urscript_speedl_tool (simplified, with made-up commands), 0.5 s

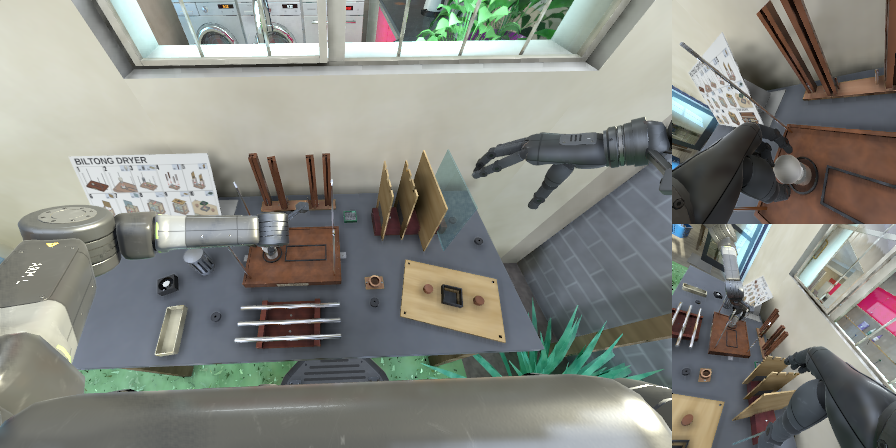R 331 337 331, -17 98 12, -82 -21 53, 96, tips 15 -12 123, 21 106 124, 4 106 125, -13 107 122, -28 104 102. L -204 626 377, 0 100 0, 73 0 -68, 22, tips 0 -22 125, 28 -74 126, 6 -45 70, -10 -42 62, -22 -41 56. Base. Head -2 54. Camera 712, 0 81 59, 100 0 0

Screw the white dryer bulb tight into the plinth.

right: speedl(in_tool([0.000, -0.001, 0.000, 0.00, 0.00, 0.00]), a=5)
right: rq_move(0)
right: set_thumb([0.000, 0.000, 0.000])
right: set_index([0.000, 0.000, 0.000])
right: set_middle([0.000, 0.000, 0.000])
right: set_ring([0.000, 0.000, 0.000])
right: set_little([0.000, 0.000, 0.000])
left: speedl(in_tool([0.000, 0.000, 0.000, 0.00, 0.00, 0.00]), a=5)
left: rq_move(236)
left: set_thumb([0.016, -0.041, -0.007])
left: set_index([-0.006, 0.041, -0.007])
left: set_middle([0.000, 0.000, 0.000])
left: set_ring([0.000, 0.000, 0.000])
left: set_little([0.000, 0.000, 0.000])
set_base([0.000, 0.000, 0.000])
set_head([0.00, 0.00])
